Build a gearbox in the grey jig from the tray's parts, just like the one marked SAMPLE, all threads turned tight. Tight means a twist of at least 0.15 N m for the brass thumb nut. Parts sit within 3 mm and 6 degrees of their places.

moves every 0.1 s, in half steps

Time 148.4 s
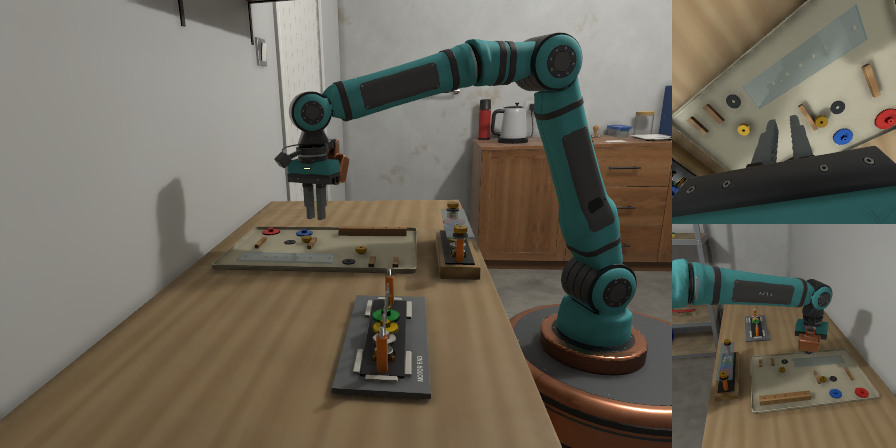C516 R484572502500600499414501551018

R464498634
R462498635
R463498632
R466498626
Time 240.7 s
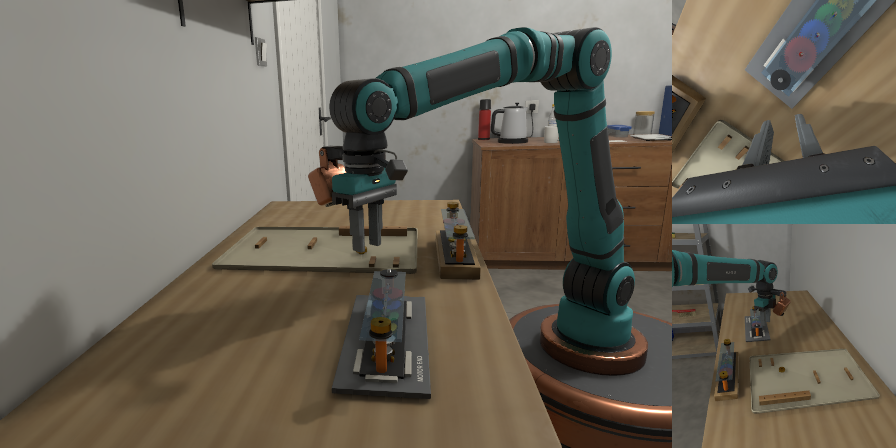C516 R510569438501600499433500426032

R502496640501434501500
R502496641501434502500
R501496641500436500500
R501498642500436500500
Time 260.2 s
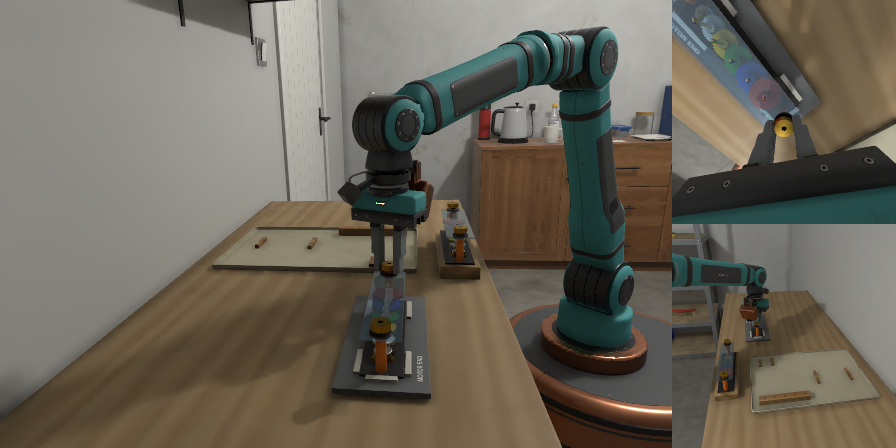C516 R518575424500600500421500561024

hold
hold
hold
R501496501500452500510
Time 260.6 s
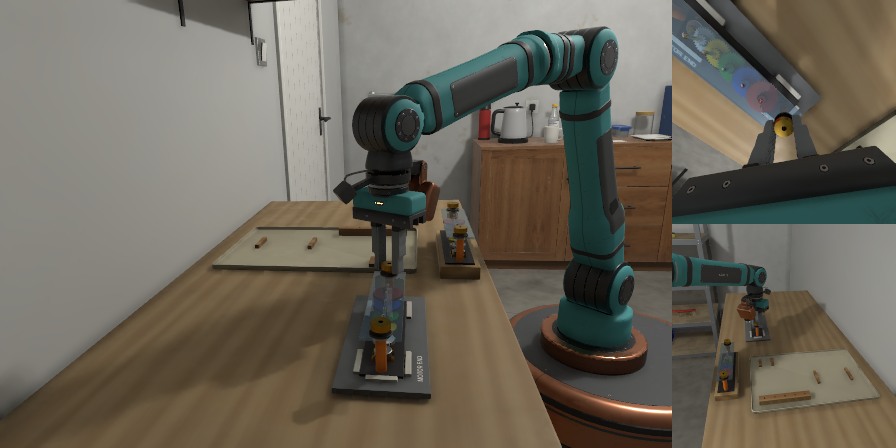C516 R518575424500600500426500567024

R501496501500406500508
R501496502500370500500
R501498502500362500500
R503498501500360500500
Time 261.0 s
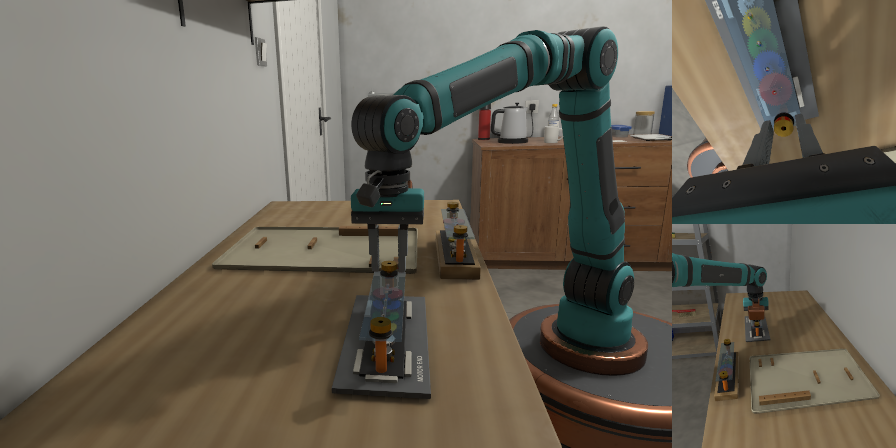C516 R518575424500600500401500510032

R502498502500358500500
R502496502500358502500
R501496503499358502500
R502496501499360502500
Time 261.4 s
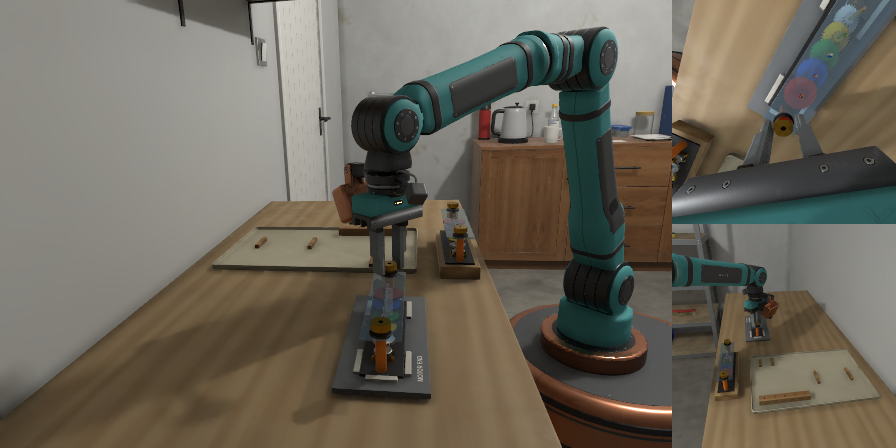C516 R518575424500600500426500433032

R501496501500360500500
R501498502500360500500
R502498504500358500500
R503498503498358500500
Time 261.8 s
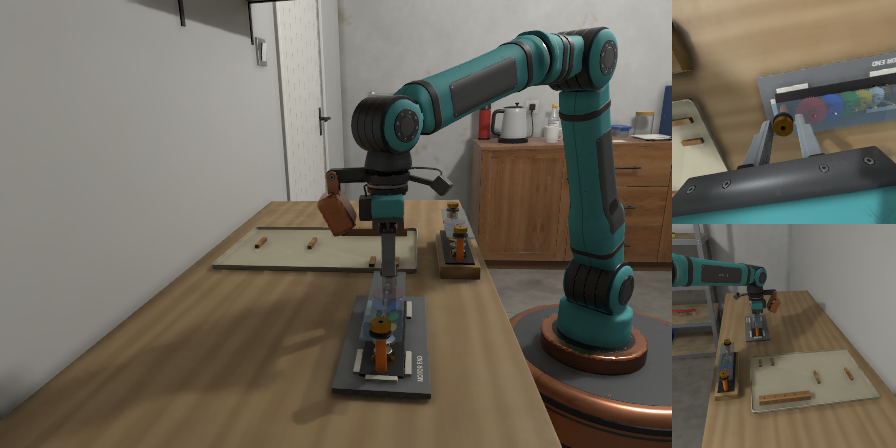C516 R518575424500600500500500400032

R502496502498358500500
R502496502500360500500
R502496501500360500500
R502496501500360500500
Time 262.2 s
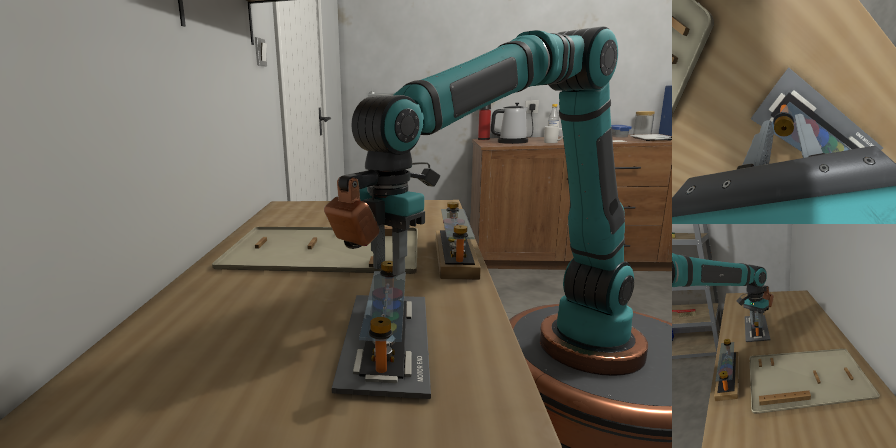C516 R518575424500600500574500433032

R501496501499360499500
R501496502500358500500
R501498502500358500500
R502498502500358500500
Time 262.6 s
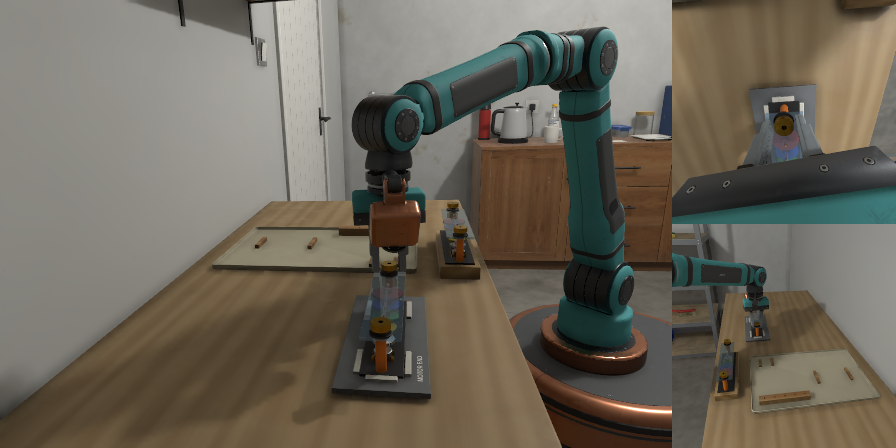C516 R518575424500600500600500500032

R502498502500360500500
R501496503498360499500
R501496503498360499500
R500496503500360500500
